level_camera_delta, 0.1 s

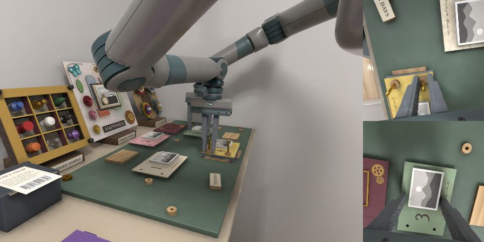R 89 259 1009, 0 100 0, 93 0 -36, 78. L 100 251 717, 0 100 0, -94 0 35, 18. Base. Camera 295, 1 22 98, 100 -3 0

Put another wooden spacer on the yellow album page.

R500500500500500500500 L500500500500500500495 B500500500
